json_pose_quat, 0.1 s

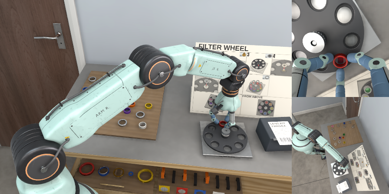R 342 -569 36, 0 0 -100, 95 31 0, 32, tips 0 -24 147, 21 12 146, -20 12 146. Base. Camera -483 -313 829, 78 5 -63, 5 -100 -2
{"arm": {"position": [0.342, -0.569, 0.036], "rotation": [0.002, -0.589, -0.808, 0.001], "gripper": 0.032, "thumb": [0.000, -0.024, 0.147], "index": [0.021, 0.012, 0.146], "middle": [-0.020, 0.012, 0.146]}, "base": [0.000, 0.000, 0.000]}

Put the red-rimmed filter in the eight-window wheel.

{"arm": {"gripper": 0.040, "thumb": [0.000, -0.028, 0.147], "index": [0.025, 0.014, 0.146], "middle": [-0.023, 0.013, 0.147]}}
